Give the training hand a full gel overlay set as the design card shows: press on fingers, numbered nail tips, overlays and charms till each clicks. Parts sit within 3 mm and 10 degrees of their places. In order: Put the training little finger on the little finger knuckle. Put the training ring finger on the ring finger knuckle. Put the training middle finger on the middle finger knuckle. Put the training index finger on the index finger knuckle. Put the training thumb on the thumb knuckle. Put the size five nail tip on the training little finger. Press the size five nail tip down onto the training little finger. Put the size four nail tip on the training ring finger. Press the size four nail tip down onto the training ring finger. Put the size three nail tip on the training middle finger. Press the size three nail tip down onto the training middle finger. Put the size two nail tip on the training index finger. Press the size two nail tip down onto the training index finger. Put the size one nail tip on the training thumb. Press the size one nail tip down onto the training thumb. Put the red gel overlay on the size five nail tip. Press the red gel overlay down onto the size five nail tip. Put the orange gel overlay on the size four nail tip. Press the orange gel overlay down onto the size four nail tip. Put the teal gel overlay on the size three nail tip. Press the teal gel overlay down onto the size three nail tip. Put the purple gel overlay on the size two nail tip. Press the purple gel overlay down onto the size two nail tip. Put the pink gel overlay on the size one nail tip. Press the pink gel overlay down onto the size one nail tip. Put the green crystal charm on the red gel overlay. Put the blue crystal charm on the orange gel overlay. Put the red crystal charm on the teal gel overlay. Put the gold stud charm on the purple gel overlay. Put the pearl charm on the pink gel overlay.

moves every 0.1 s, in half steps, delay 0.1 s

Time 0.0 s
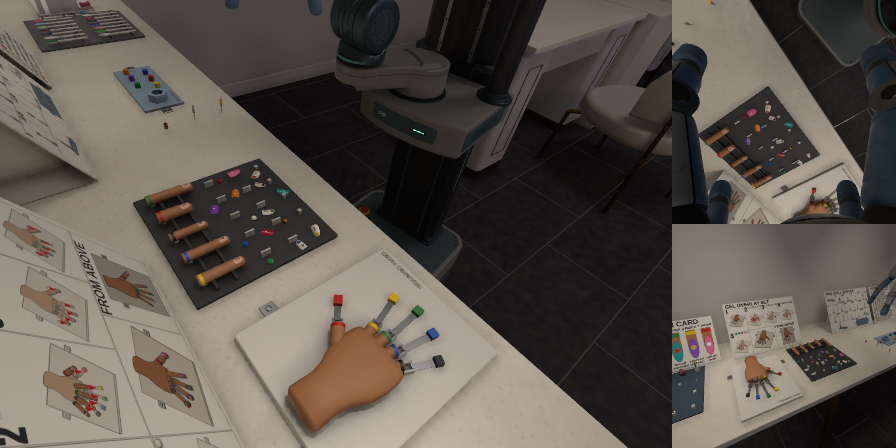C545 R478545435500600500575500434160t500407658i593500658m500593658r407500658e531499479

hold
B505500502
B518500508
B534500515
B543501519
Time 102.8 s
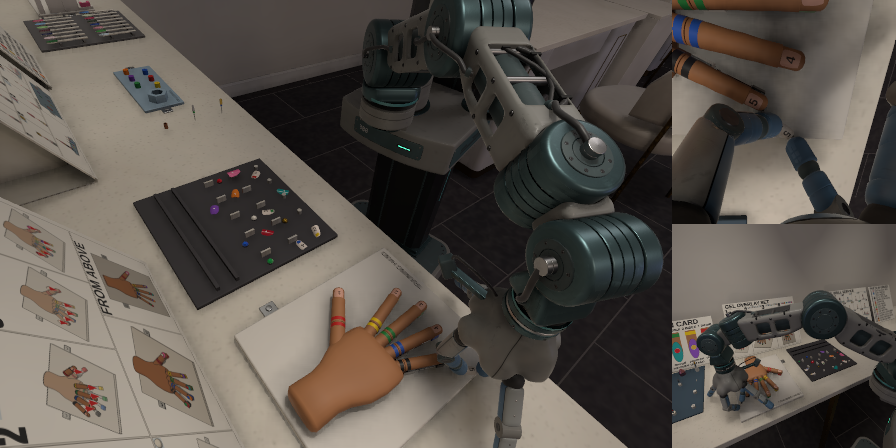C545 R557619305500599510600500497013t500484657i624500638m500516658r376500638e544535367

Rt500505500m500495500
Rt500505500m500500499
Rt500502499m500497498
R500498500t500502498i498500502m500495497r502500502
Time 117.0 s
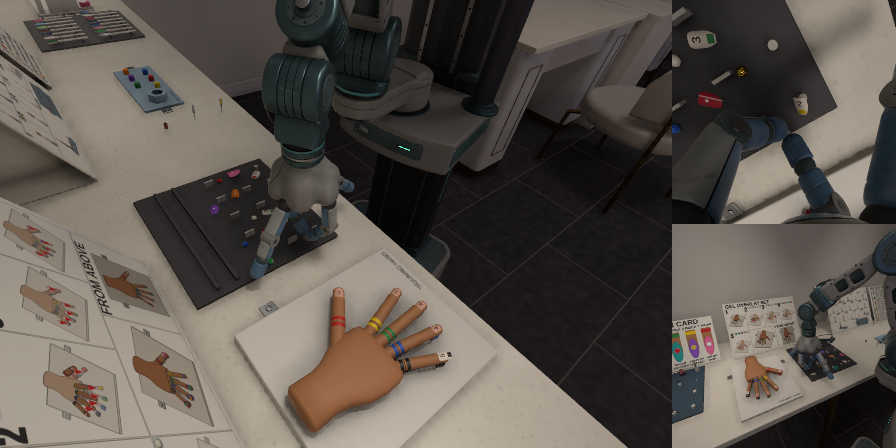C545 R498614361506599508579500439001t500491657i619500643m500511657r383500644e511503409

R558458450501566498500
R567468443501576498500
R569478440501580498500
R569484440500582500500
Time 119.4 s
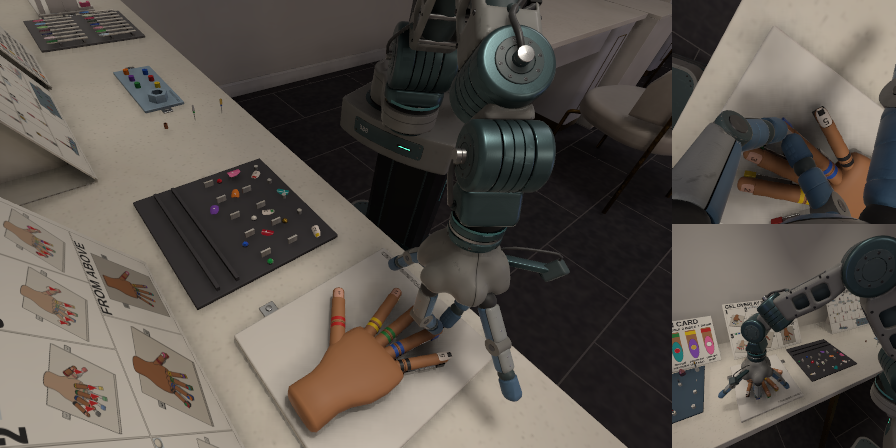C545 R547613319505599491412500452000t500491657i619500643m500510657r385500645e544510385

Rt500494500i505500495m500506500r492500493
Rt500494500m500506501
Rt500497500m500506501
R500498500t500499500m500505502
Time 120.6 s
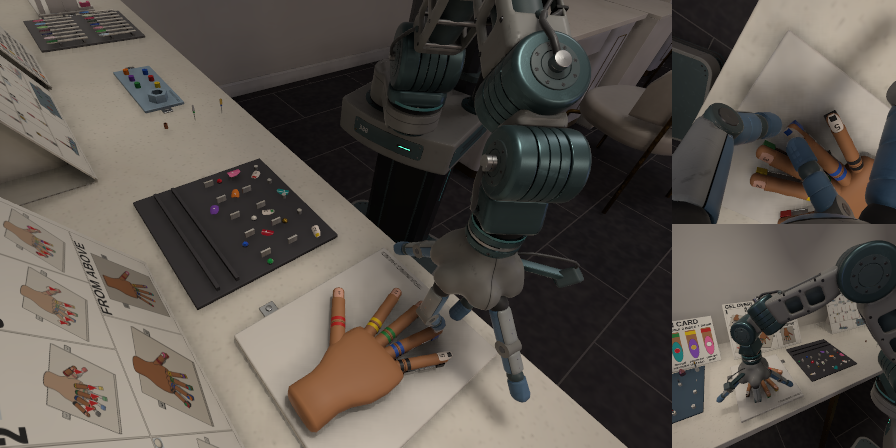C545 R550613320500600500412500452013t500484657i624500638m500516657r376500639e547512383

R502520501
R503522502
Rm500502503
Rm500504504
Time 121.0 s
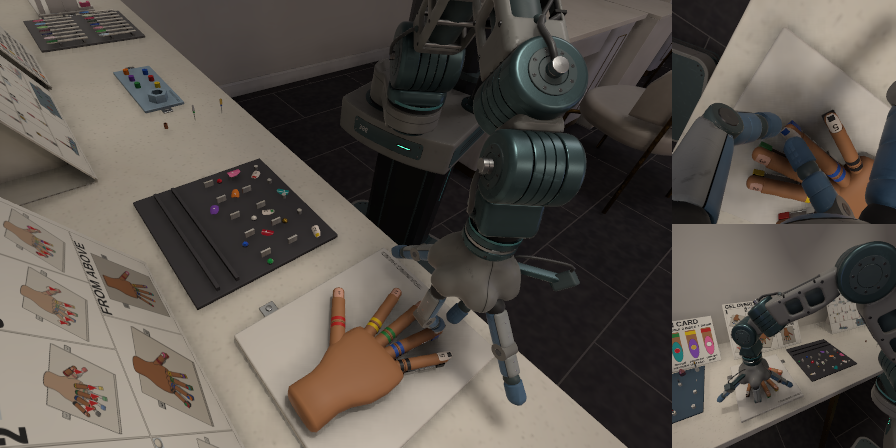C545 R549614320499600499412499453010t500484657i624500638m500513655r376500639e547512382

hold
Rm500505504
R504514505m500506505
R502492508m500507505
R494470513m500507505
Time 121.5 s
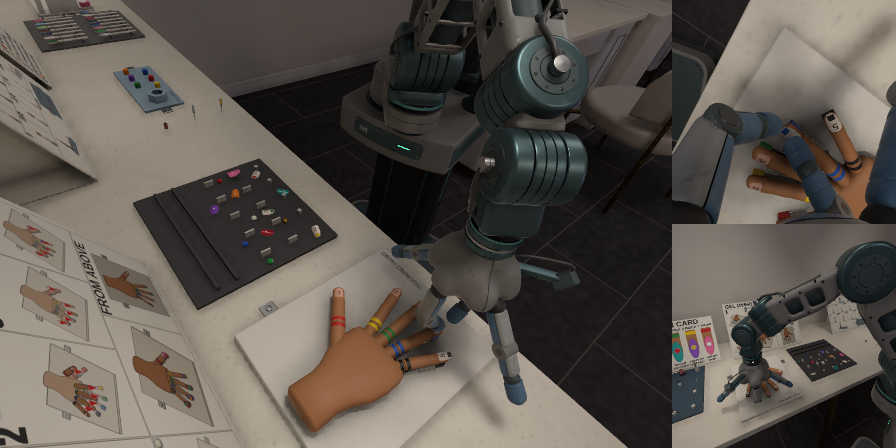C545 R549614320499600499412499452010t500484657i624500638m500514656r376500639e548512383

R469462528501504498500m500505503
R443468546499508497500m500499499
R422480563498510496500m500497497
R412486571497510498500
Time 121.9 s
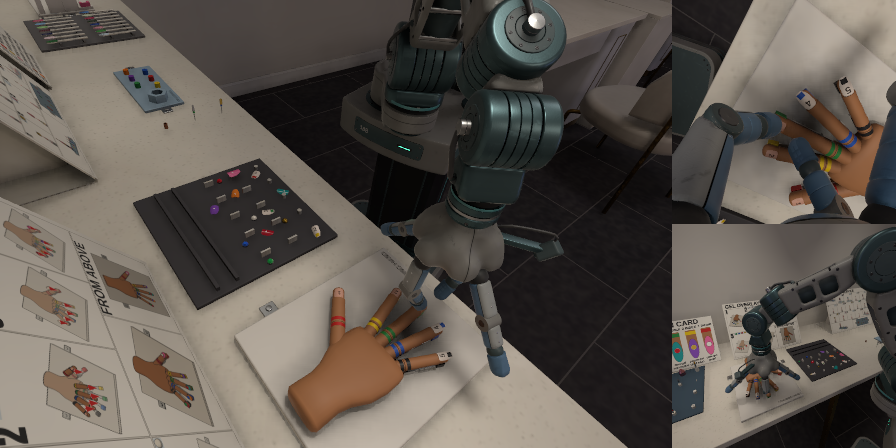C545 R542607327500600499411500455015t500484657i624500638m500518660r376500639e544507389

R407490578498510499500
R406492579498510499500
R405496578498510499500
R403498580498512499500
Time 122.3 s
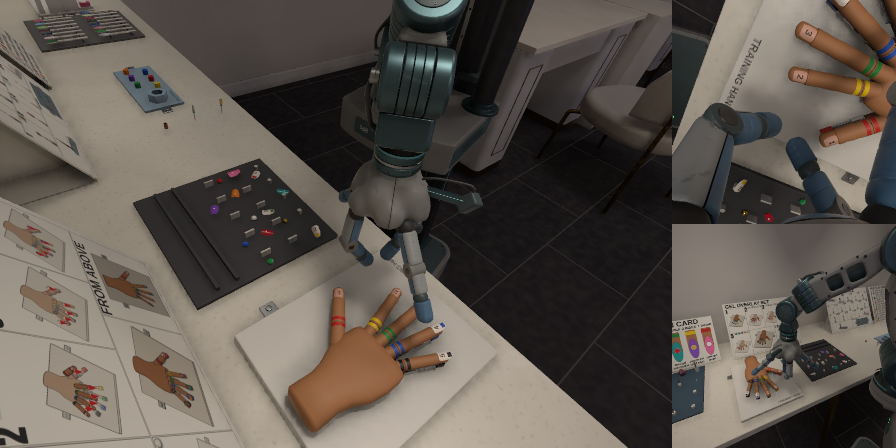C545 R522605343501600496408500462013t500484657i624500638m500516657r376500639e535501403

R403500580498512499500
R405502581498512499500
R405504578498510499500
R408506576500510500500
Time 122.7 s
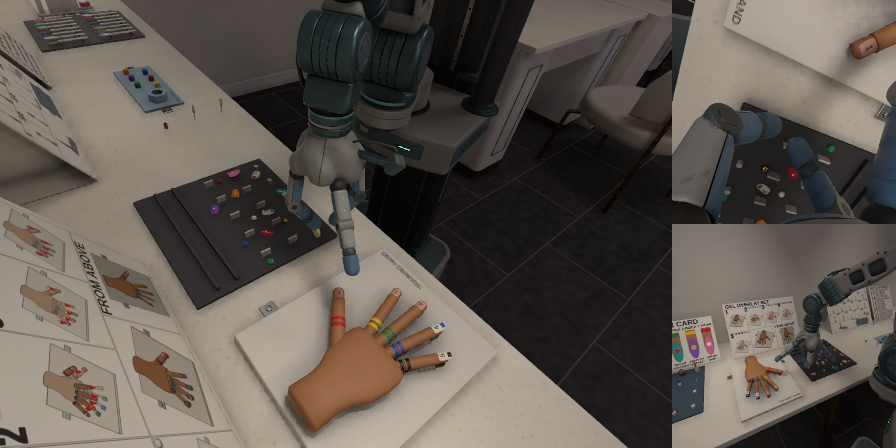C545 R502606360502600493405500470013t500484657i624500638m500516657r376500639e528499416

R415510570500510500500
R425512563498510499500
R437512552498508499500
R451514542500506500500
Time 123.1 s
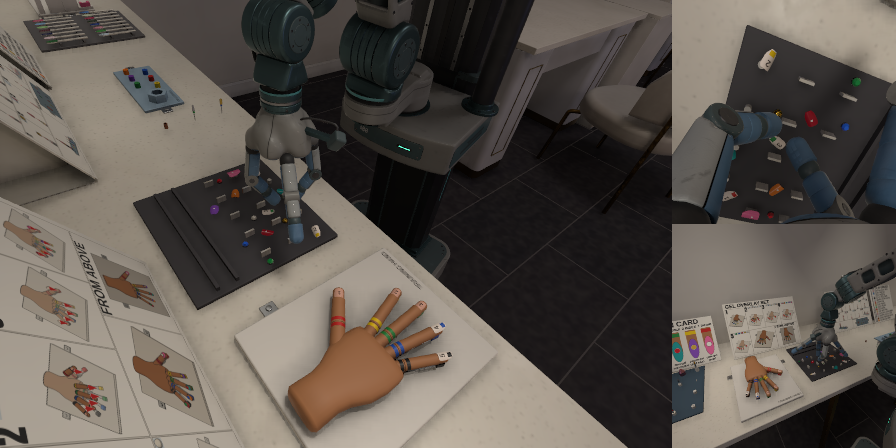C545 R485608374503600492403501476013t500484657i624500638m500516657r376500639e520498423

R467516528
R478516519500502500500
R489510509499502502500
hold
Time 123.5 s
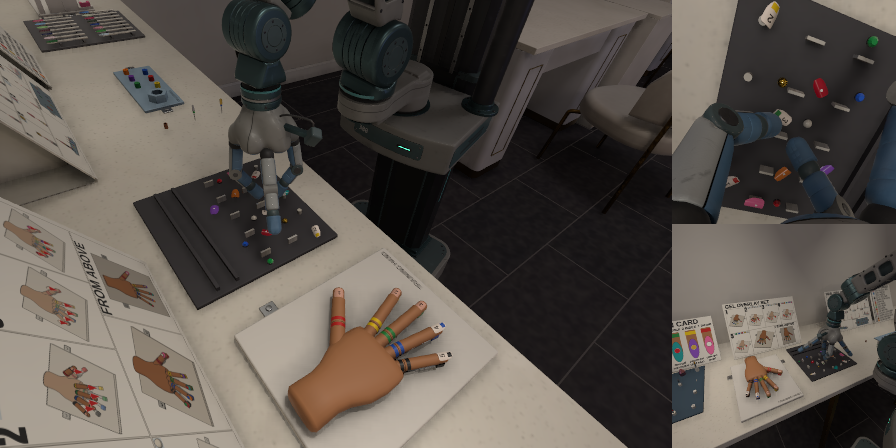C545 R478611380503600491402501478013t500484657i624500638m500516657r376500639e515499424

hold
hold
hold
R500518500
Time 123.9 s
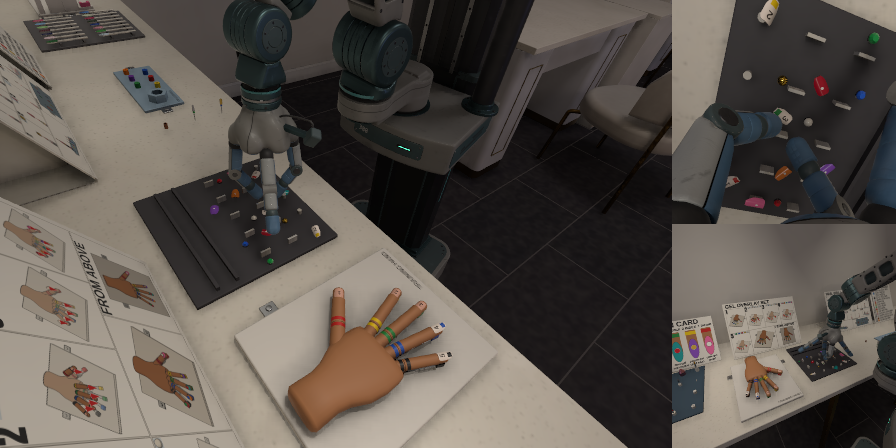C545 R478611380502600491402500479013t500484657i624500638m500516657r376500639e515499424

R502536501
R500540500
R500532500
R502522501
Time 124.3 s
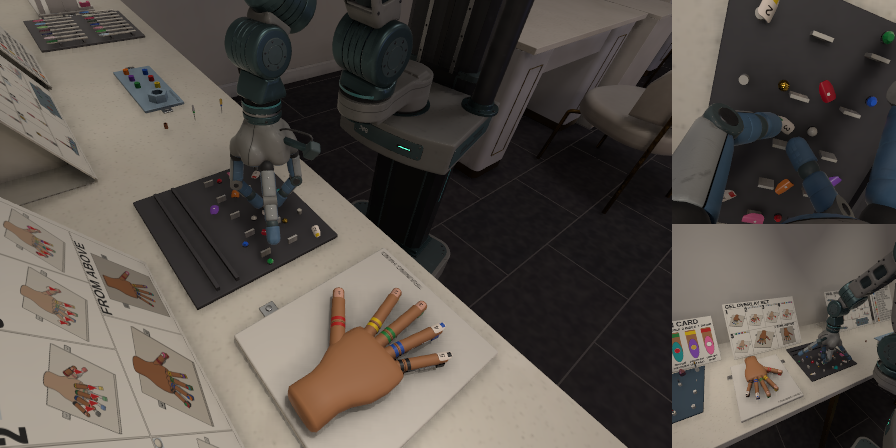C545 R478617380502600491402500479013t500484657i624500638m500516657r376500639e512499421

R502512501
R500504500
hold
hold
R500500500t500504500m500496500
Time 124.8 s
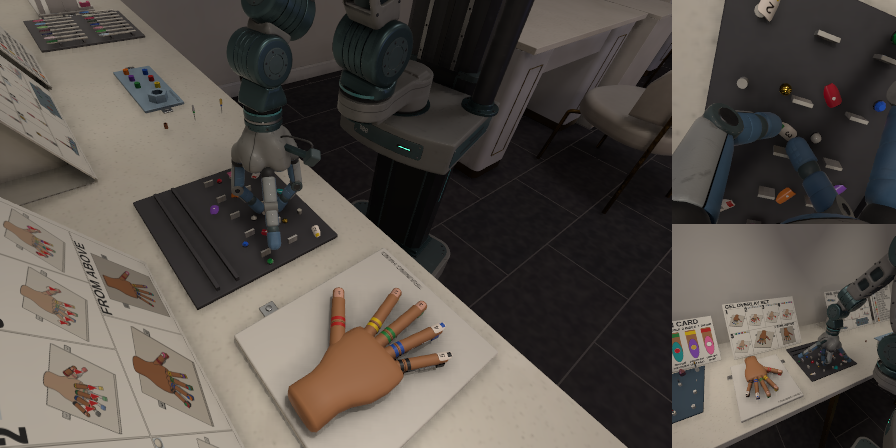C545 R479620380502600491402500479013t500484657i624500638m500516657r376500639e510500419

hold
Rt500505500m500496500
Rt500505500m500495500
Rt500505500
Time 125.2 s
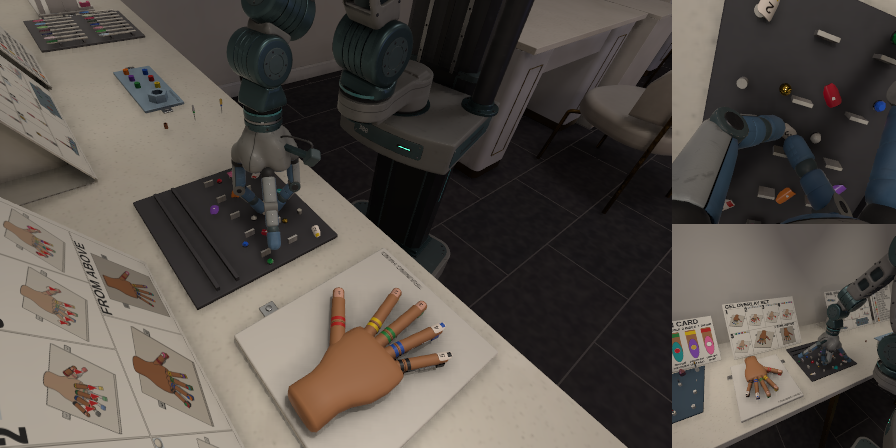C545 R479620380502600491402500479005t500489657i624500638m500512657r376500639e510500419

Rt500503500m500498500
Rt500502498i499500501m500496497r501500501
Ri497500503m500496497r503500502
Ri496500503r504500503
Ri496500503r504500503
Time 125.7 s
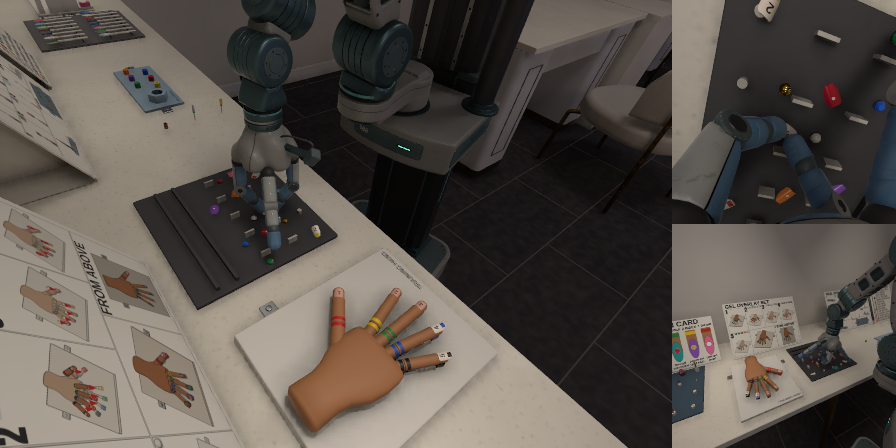C545 R479620380502600491402500479003t500490658i623500639m500512658r377500639e510500419

R501490498i497500503r505500504
R503470499500498500500i495500504
R516450487500496500500
R540442469500490500500i497500502r503500503
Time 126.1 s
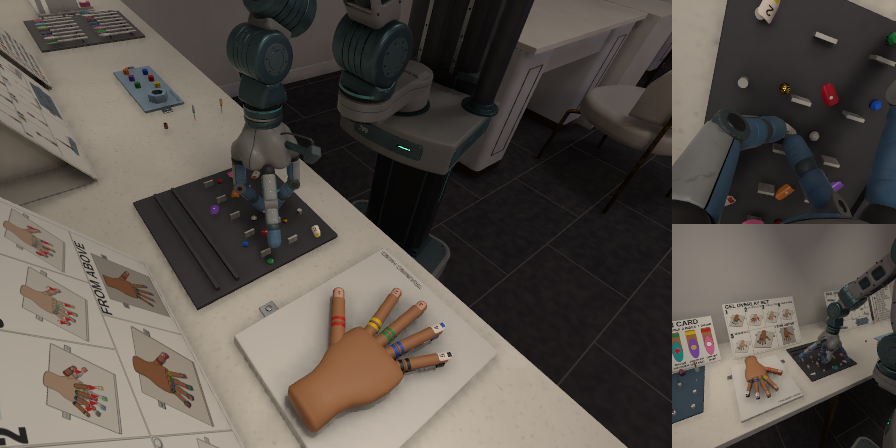C545 R479617380502600491402500478003t500489657i618500643m500512657r383500644e512499421

R564448447501484498500i498500502
R584458431501480498500
R597468423500478500500r499500499
R602476419500476500500i502500499r496500497
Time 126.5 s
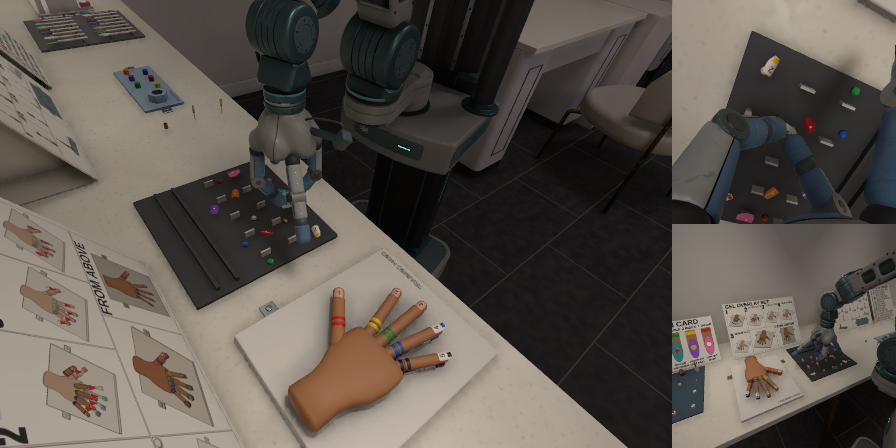C545 R491606370503600492405500468003t500489657i615500646m500512657r385500646e522498423

R604484416500474500500i504500497
R604492416500474500500
R603498417500476500500
R600502422498478499500
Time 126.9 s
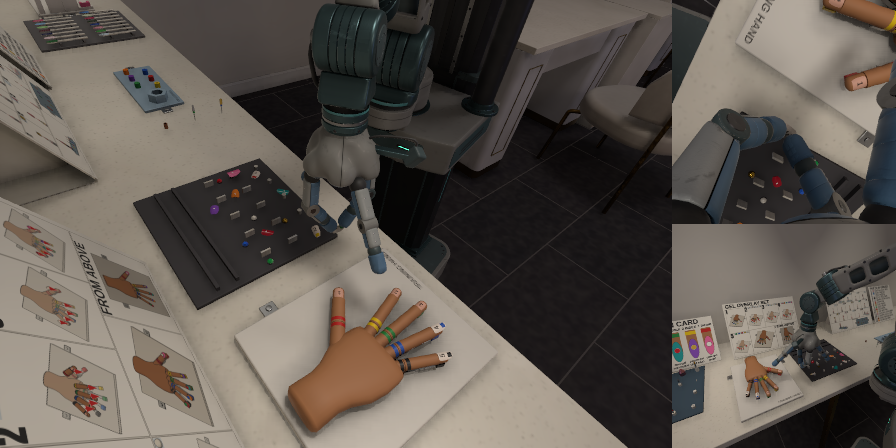C545 R513603353504600493412500452003t500489657i617500644m500512657r382500643e530499415

R592506427498478499500
R585510434498480499500
R574516443498482499500
R561520452498486499500
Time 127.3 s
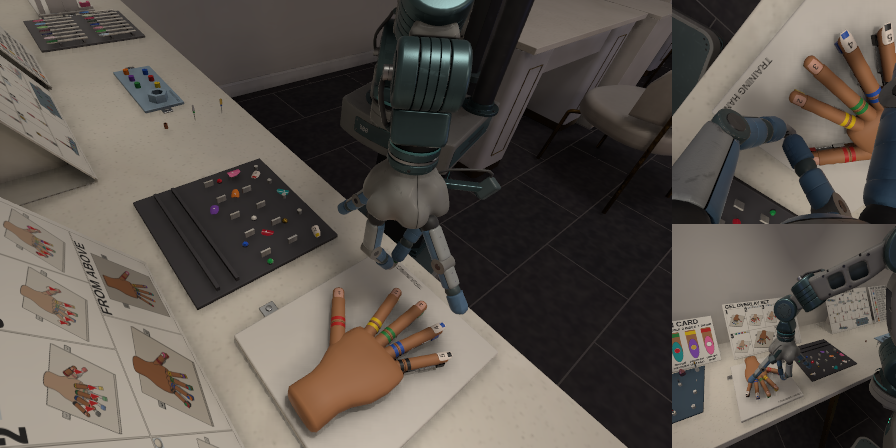C545 R532604337505600494421500439003t500489657i618500643m500512657r382500643e536501403

R543526464498490499500
R526534479498494499500
R511534491
R502526497500498500500
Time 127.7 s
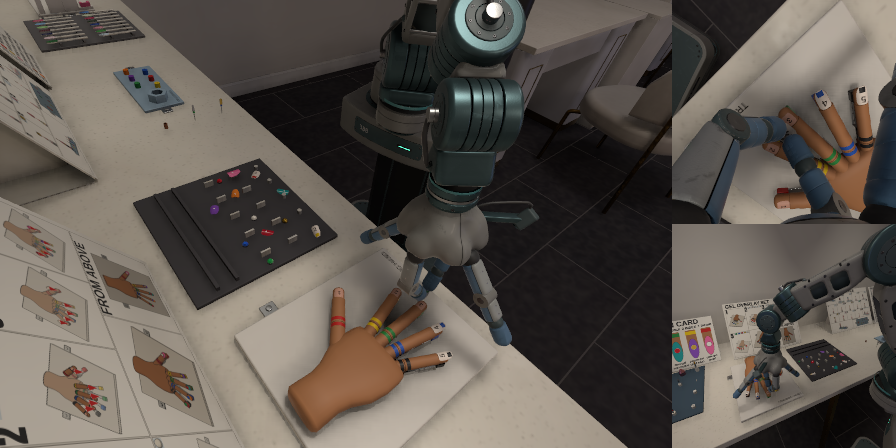C545 R542609329506600494426500433003t500489657i618500643m500512657r382500643e540505394

R500516500
hold
hold
hold
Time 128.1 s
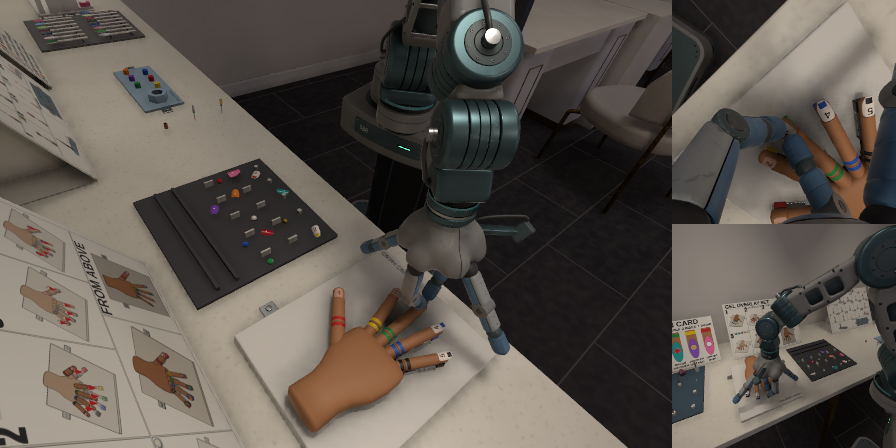C545 R543613329506600494427500432003t500489657i618500643m500511657r382500643e540506391

hold
Rt500501499i501500499m500498499r499500499
Rt500498500i504500496m500502500r496500497
Rt500495500i505500495m500504500r495500495
Ri505500496m500505500
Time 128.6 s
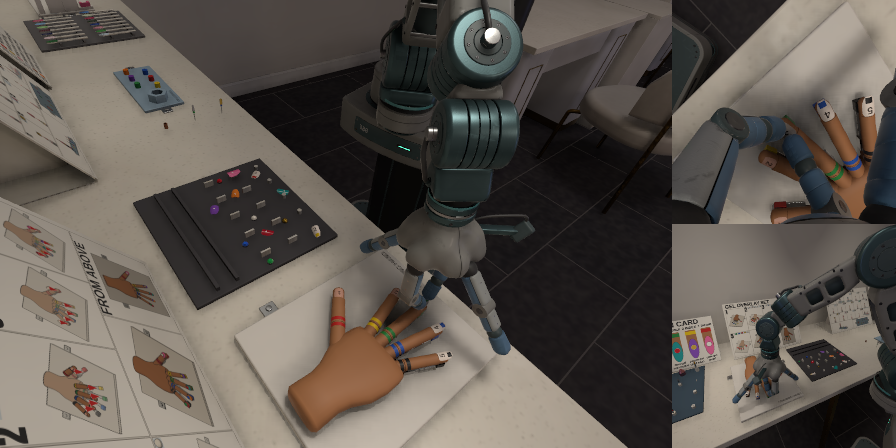C545 R543613329506600494427500432004t500488657i620500641m500512657r380500642e540506391

Rr497500497
Rm500504501
R500496500
R502492501
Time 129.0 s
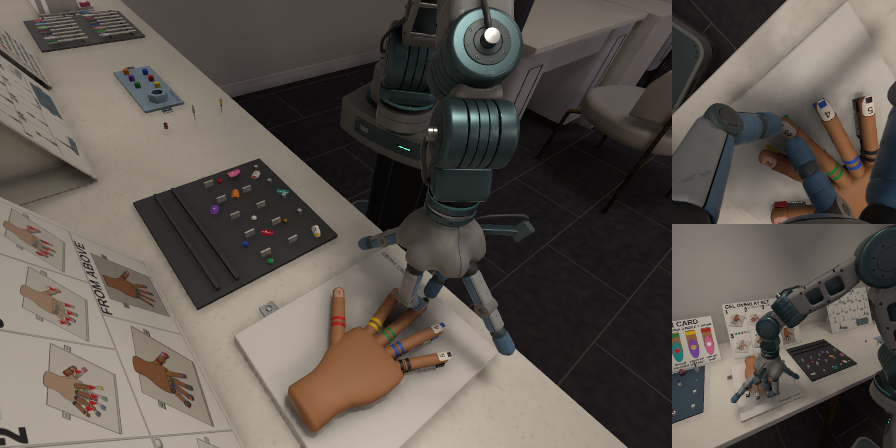C545 R543613329506600494427500432012t500484657i624500638m500516657r376500638e540506391

R510492507506500506500m500500501
R518498512511500512500m500499500
R517502507511500509500
R508506503
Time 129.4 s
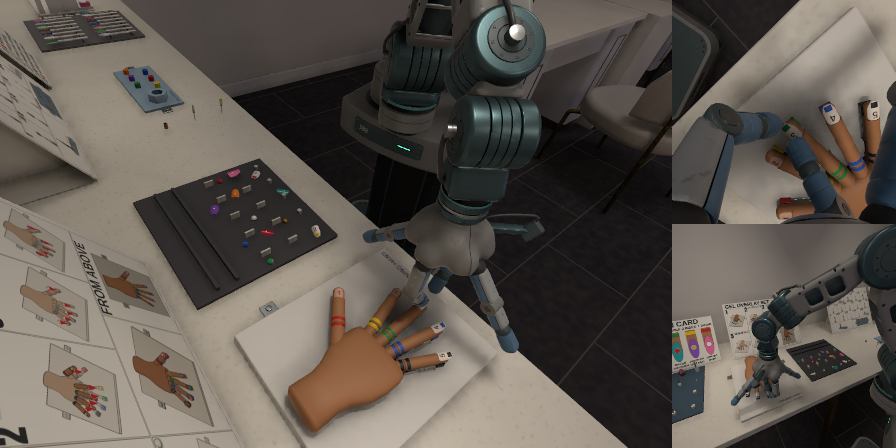C545 R545612330501600499427500432013t500484657i624500638m500516658r376500638e543506391

R497510501502500501500
R499514502
R502518501
R501522503
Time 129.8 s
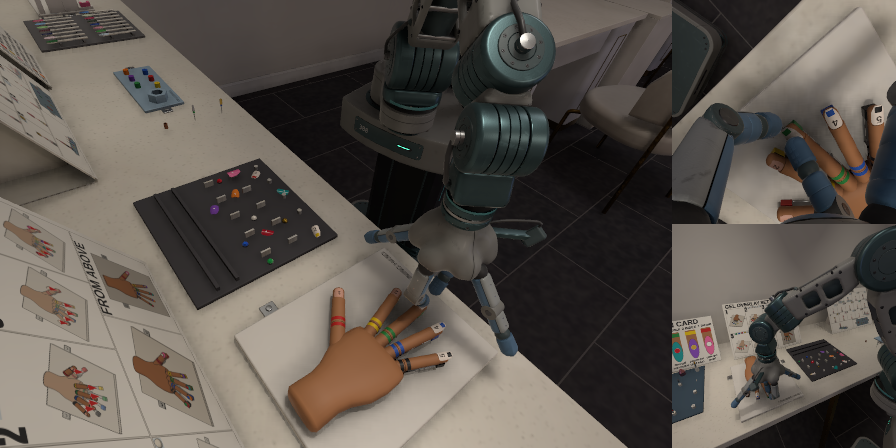C545 R545613330500600499426499432011t500484657i624500638m500514656r376500638e544507390

R502520504m500502502
R504518505
Rm500505504
hold
Rm500506505
R504504508m500507505
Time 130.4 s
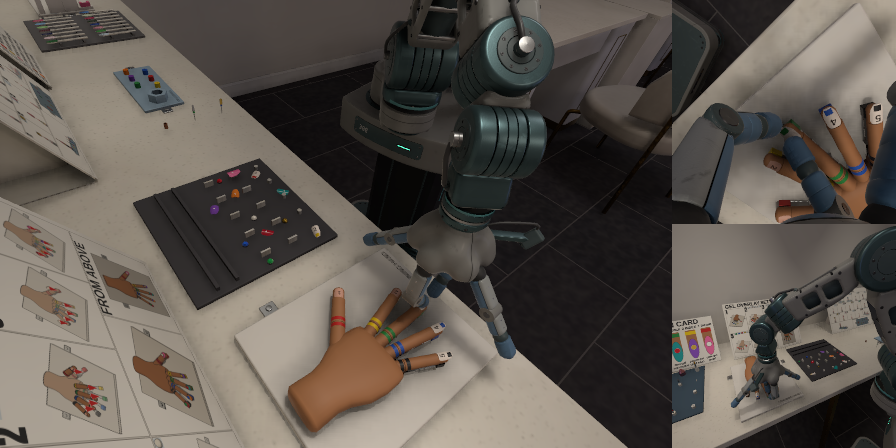C545 R544614330499600498426498433009t500484657i624500638m500512655r376500638e544507390

R501480510504496498500m500508506
R488464518503486499500m500507505
R463462533504470501500m500501501
R443472549503456502500m500497498
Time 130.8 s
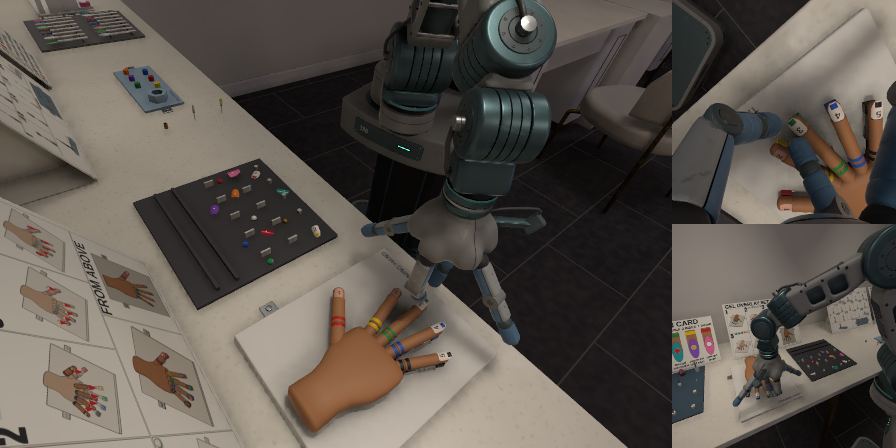C545 R543609333499600500431499427017t500484657i624500638m500520661r376500638e544505393

R431482560503444502500m500496497
R426488568504438505500
R422494570503434507500
R422500570503434507500
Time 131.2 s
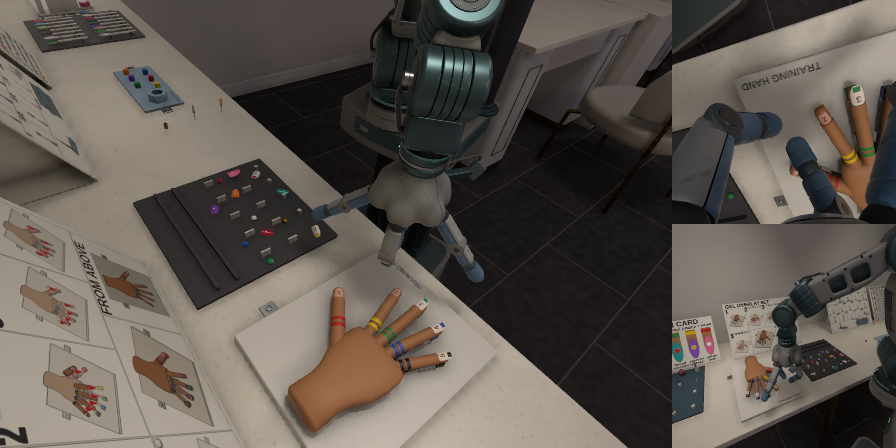C545 R528605346496600501466499406013t500484657i624500638m500516658r376500638e536501404

R422502570503434507500
R426506568501438506500
R433508561501444506500
R441512552501452506500
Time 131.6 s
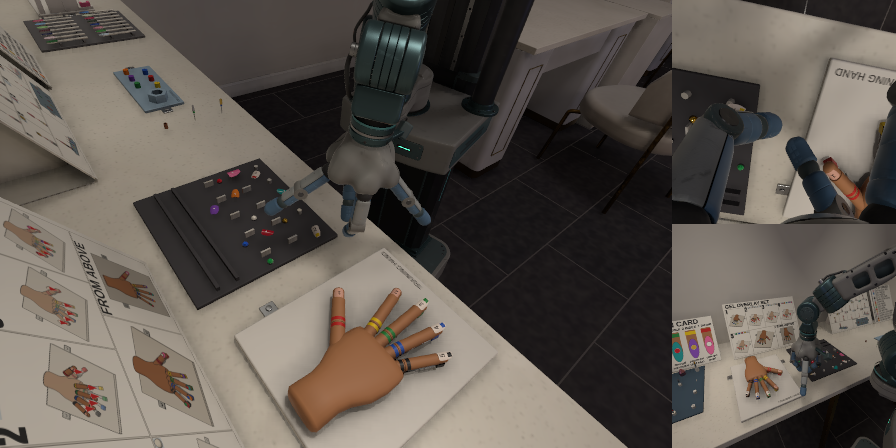C545 R512606360492600498512499401013t500484657i624500638m500516658r376500638e528499417

R453514541501462503500
R467516531501472503500
R477518521499482502500
R488516511499490502500
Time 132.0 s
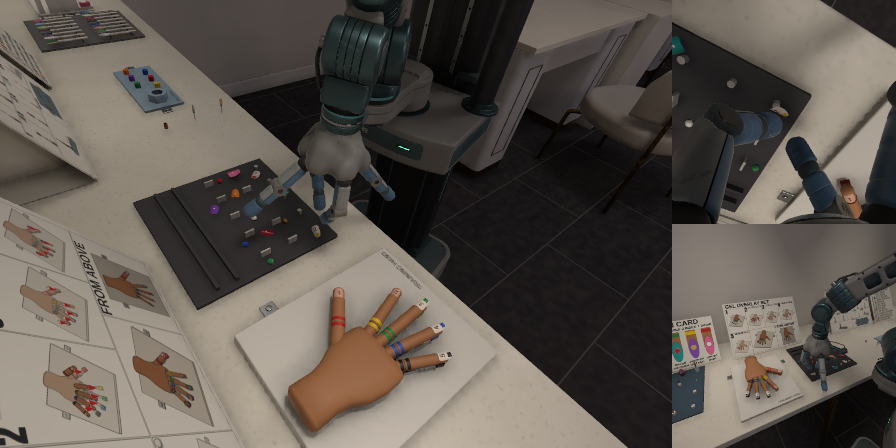C545 R503609368491599496537500407013t500484657i624500638m500516658r376500638e523498424

hold
hold
hold
R500500500501514498500
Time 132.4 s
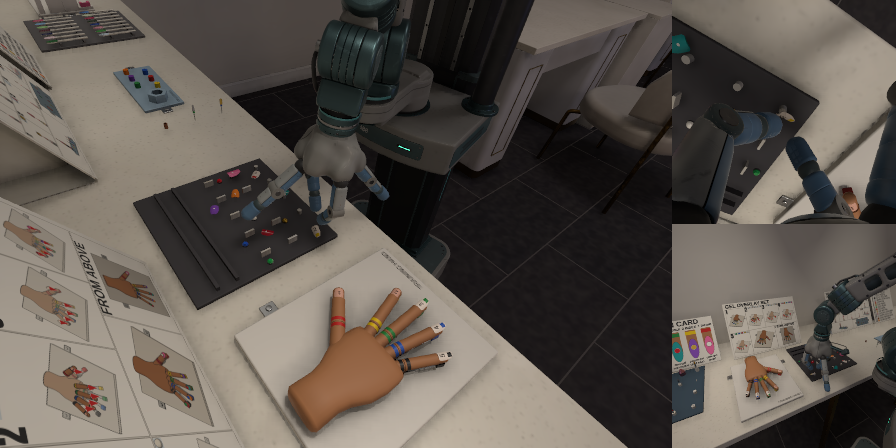C545 R503611369491599495540500408013t500484657i624500638m500516658r376500638e522498424

R500500500501530498500
R503500499502548497500
R503498499501562496500
R503500499501576496500
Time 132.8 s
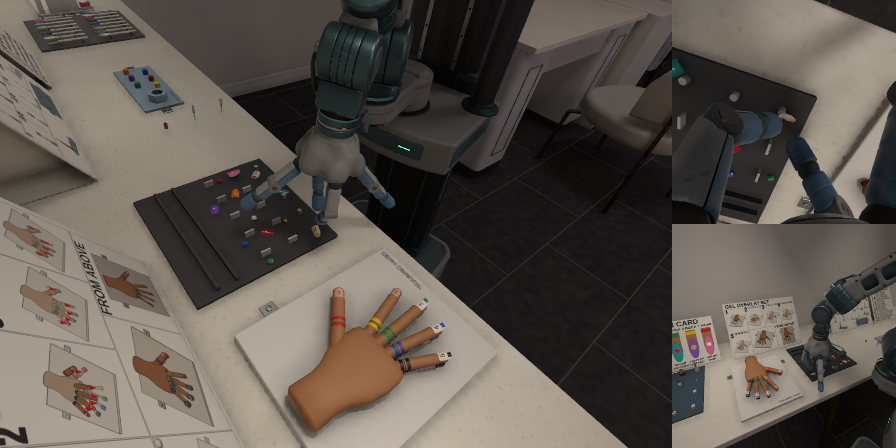C545 R503611369492600499516500401013t500484657i624500638m500516658r376500638e523498422

R503500502499586494500
R504500501499590494500
R504498501499588494500
R503500499496582495500
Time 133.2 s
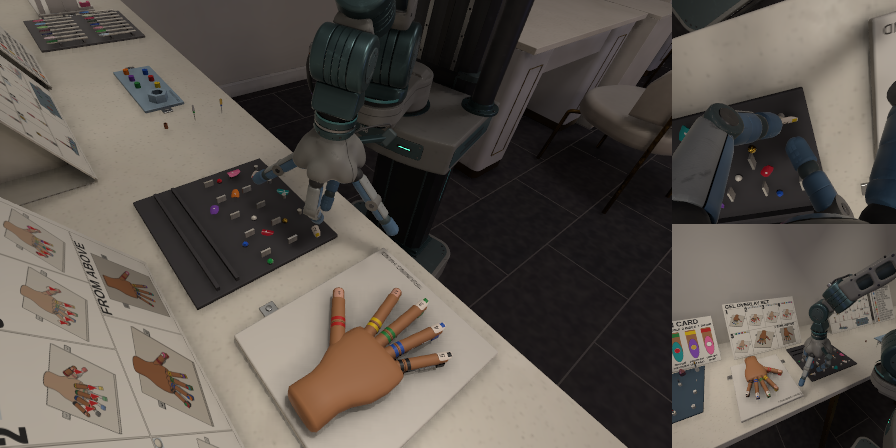C545 R504611369496600502455500411013t500484657i624500638m500516658r376500638e525498419

R502500501496576495500
R502500501498564496500
R502500501497552498500
R502500501498538499500
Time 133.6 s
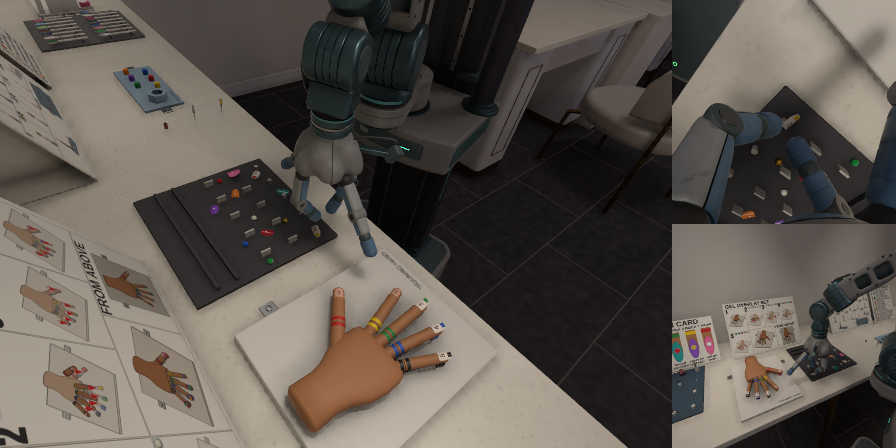C545 R504611369500600501417500445013t500484657i624500638m500516658r376500638e527498418

R501500503498526499500
R500500500498514499500
hold
hold
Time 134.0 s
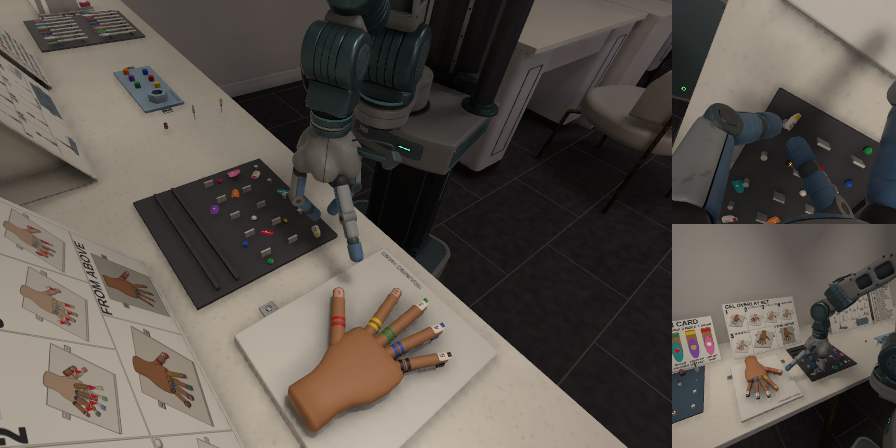C545 R504611369500600500409500460013t500484657i624500638m500516658r376500638e528498419

hold
R511508505500492500500
R521516512500486500500
R518526509
R508530503500496500500
